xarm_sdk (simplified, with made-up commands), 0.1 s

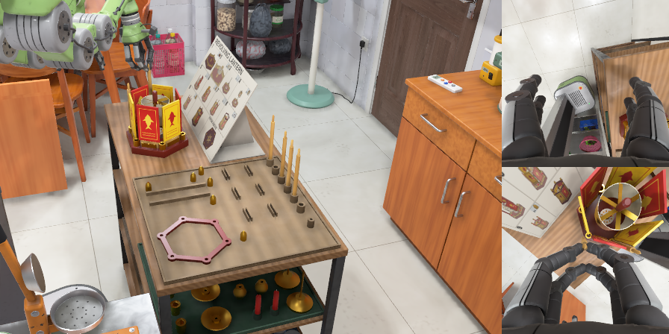R 503 228 228, 12 -17 -98, -86 -52 -1, 1, tips 18 -9 147, 18 8 147, -18 6 145, -18 -5 145. L 373 468 169, 0 0 -100, 89 -46 0, 126, tips 18 74 147, 18 -74 147, -18 -74 147, -18 74 147. Base. Camera -231 -1422 1028, 49 67 -56, 82 -56 4
right.set_servo_cartesian([503.2, 227.6, 227.9, -179.4, -12.1, -59.1])
right.set_gripper_position(4)
right.move_thumb(18.1, -8.8, 146.7)
right.move_index(18.4, 7.8, 147.1)
right.move_middle(-18.4, 5.7, 145.2)
right.move_ring(-18.4, -5.0, 145.4)
left.set_servo_cartesian([373.0, 467.9, 168.6, -180.0, 0.3, 62.7])
left.set_gripper_position(850)
left.move_thumb(18.4, 74.0, 146.6)
left.move_index(18.4, -74.1, 146.5)
left.move_middle(-18.4, -74.1, 146.5)
left.move_ring(-18.4, 74.1, 146.5)
base.move(0.0, 0.0, 0.0)

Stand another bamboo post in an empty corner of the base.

right.set_servo_cartesian([502.4, 226.9, 222.8, -179.7, -12.0, -59.4])
right.set_gripper_position(0)
right.move_thumb(18.1, 4.5, 140.7)
right.move_index(18.4, -12.3, 137.2)
right.move_middle(-18.4, -9.5, 137.1)
right.move_ring(-18.4, 10.3, 137.2)
left.set_servo_cartesian([373.1, 467.9, 168.7, -179.9, 0.3, 62.7])
base.move(0.1, 0.0, 0.0)
